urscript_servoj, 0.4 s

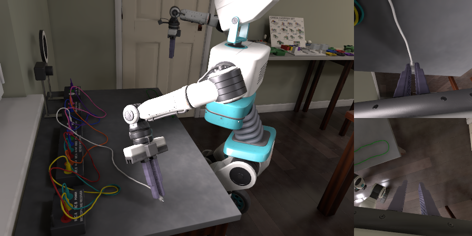R joints 117 43 -109 73 -72 96 9, 538 -317 922, 0 -1 -100, 32 -95 1, 30. L joints 48 120 -78 116 -97 90 -24, 77 618 766, -51 23 -83, -41 -91 0, 10. Torso joints 213. Base. Camera -202 1166 1370, 36 -81 -47, -89 -45 9
servoj([2.0480, 0.7432, -1.9000, 1.2705, -1.2509, 1.6840, 0.1610]) # right
rq_move(196) # right
servoj([0.8363, 2.0887, -1.3537, 2.0200, -1.7008, 1.5691, -0.4181]) # left
rq_move(235) # left
set_torso([0.213])
set_base([0.000, 0.000, 0.0000])

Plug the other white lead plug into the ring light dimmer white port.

servoj([2.0461, 0.7442, -1.9004, 1.2732, -1.2516, 1.6811, 0.1625]) # right
servoj([0.8830, 2.0179, -1.0511, 2.0060, -1.4995, 1.7710, -0.3081]) # left
rq_move(255) # left
set_torso([0.214])
set_base([0.000, 0.000, 0.0001])
